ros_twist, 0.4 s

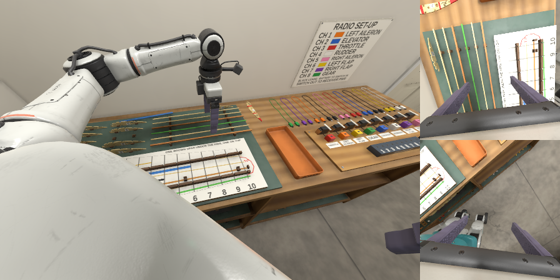R 297 -225 269, 0 0 -100, 0 -100 0, 128. L 497 289 133, 0 0 -100, -70 -72 0, 118. Base. Head 34 49. Camera 135 44 504, 55 37 -75, 56 -83 0

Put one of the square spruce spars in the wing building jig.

right_twist: {linear: {x: 0.000, y: 0.000, z: 0.000}, angular: {x: 0.00, y: 0.00, z: 0.00}}
right_gripper: {position: 0.128}
left_twist: {linear: {x: 0.000, y: 0.000, z: -0.124}, angular: {x: 0.02, y: -0.01, z: 0.00}}
left_gripper: {position: 0.038}
cmd_vel: {linear: {x: 0.000, y: 0.000}, angular: {z: 0.000}}
head: {pan: 0.00, tilt: 0.00}
